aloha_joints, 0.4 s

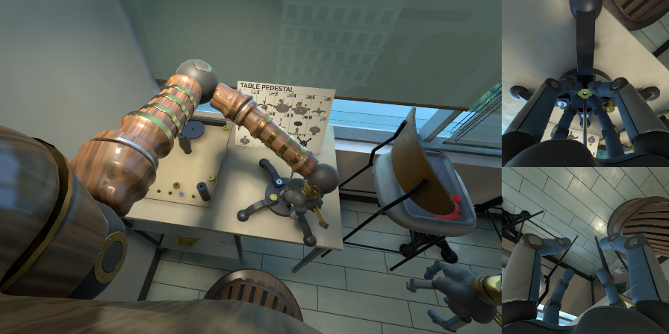R joints 107 89 -128 135 60 -65 -55, 304 -499 934, 0 0 -100, 0 100 0, 80, tips 0 -50 179, 50 0 179, 0 50 179, -50 0 179. L joints 13 81 -117 117 64 -81 108, 470 -37 933, 14 13 -98, -99 5 -13, 22, tips 0 20 178, 21 -1 179, 0 -21 179, -21 0 178. Torso joints 470. Base. Camera 102 19 1702, 52 17 -84, 31 -95 0
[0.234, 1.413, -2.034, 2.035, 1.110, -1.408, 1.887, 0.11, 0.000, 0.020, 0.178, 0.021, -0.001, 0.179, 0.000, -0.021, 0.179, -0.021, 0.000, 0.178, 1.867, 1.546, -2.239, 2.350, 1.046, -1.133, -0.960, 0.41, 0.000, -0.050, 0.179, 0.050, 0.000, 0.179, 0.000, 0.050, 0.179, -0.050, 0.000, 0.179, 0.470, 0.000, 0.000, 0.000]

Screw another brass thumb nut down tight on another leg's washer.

[0.130, 1.465, -2.095, 2.028, 1.102, -1.441, 1.709, 0.04, 0.000, 0.012, 0.174, 0.007, 0.000, 0.172, 0.001, -0.007, 0.172, -0.008, 0.001, 0.171, 1.867, 1.546, -2.239, 2.350, 1.046, -1.134, -0.959, 0.41, 0.000, -0.050, 0.179, 0.050, 0.000, 0.179, 0.000, 0.050, 0.179, -0.050, 0.000, 0.179, 0.470, 0.000, 0.000, 0.000]
